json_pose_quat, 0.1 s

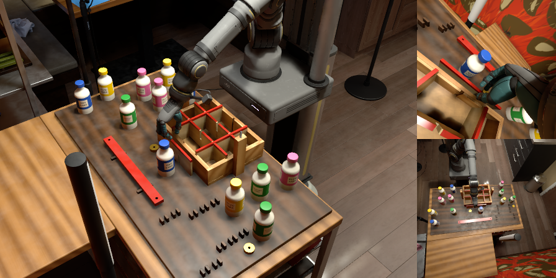R 518 138 104, -13 0 -99, 99 -6 -13, 14, tips 13 26 105, 20 52 105, 6 53 105. Base. Camera 992 979 977, -43 -59 -68, -81 58 0
{"arm": {"position": [0.518, 0.138, 0.104], "rotation": [0.045, -0.726, -0.685, 0.047], "gripper": 0.014, "thumb": [0.013, 0.026, 0.105], "index": [0.020, 0.052, 0.105], "middle": [0.006, 0.053, 0.105]}, "base": [0.000, 0.000, 0.000]}

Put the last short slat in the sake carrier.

{"arm": {"position": [0.523, 0.139, 0.099], "rotation": [0.046, -0.704, -0.707, 0.049], "thumb": [0.012, 0.026, 0.105], "middle": [0.006, 0.052, 0.105]}}
